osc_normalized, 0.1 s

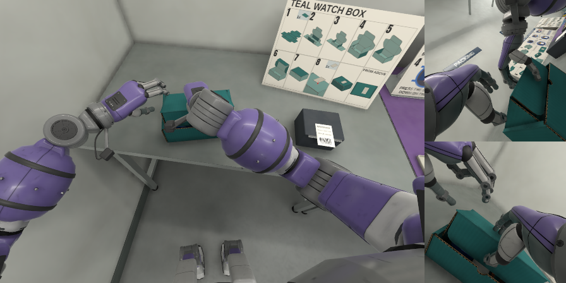R 462 13 970, 27 4 -96, 95 14 27, 56, tips 15 12 124, 21 83 125, 4 84 126, -12 83 121. L 470 116 1010, 61 -43 -67, -27 68 -68, 56, tips 15 -11 125, 24 -82 125, 6 -82 125, -10 -40 66. Base. Head -6 60. Camera 101 -7 1389, 50 -5 -87, -10 -99 0

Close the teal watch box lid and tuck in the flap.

[-0.011, 0.002, 0.003, 0.000, 0.000, 0.000, 0.13, -0.001, -0.008, -0.005, -0.001, -0.007, 0.001, -0.001, -0.006, 0.000, 0.000, 0.000, 0.000, 0.000, 0.000, 0.000, 0.000, 0.000, 0.000, -0.17, 0.000, 0.000, 0.000, 0.000, 0.000, 0.000, 0.000, 0.000, 0.000, 0.000, 0.000, 0.000, 0.000, 0.000, 0.000, 0.000, 0.000]
